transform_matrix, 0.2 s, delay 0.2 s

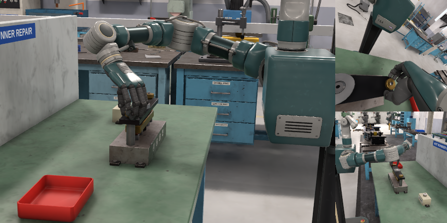R 459 6 140, -1 0 -100, -86 50 1, 38, tips 15 20 124, 22 73 125, 4 73 125, -12 73 122, -28 76 109. Base. Camera 170 1202 450, 15 -96 -24, -99 -16 2
matrix: -0.504 -0.864 -0.011 0.459 -0.864 0.504 0.004 0.006 0.002 0.012 -1.000 0.140; gripper: 0.038; thumb: 0.015 0.020 0.124; index: 0.022 0.073 0.125; middle: 0.004 0.073 0.125; ring: -0.012 0.073 0.122; little: -0.028 0.076 0.109
base: 0.000 0.000 0.000

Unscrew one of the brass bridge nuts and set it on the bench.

matrix: -0.995 -0.104 -0.007 0.458 -0.104 0.995 0.005 0.007 0.006 0.006 -1.000 0.142; gripper: 0.039; thumb: 0.015 0.019 0.124; index: 0.021 0.073 0.125; ring: -0.012 0.074 0.122
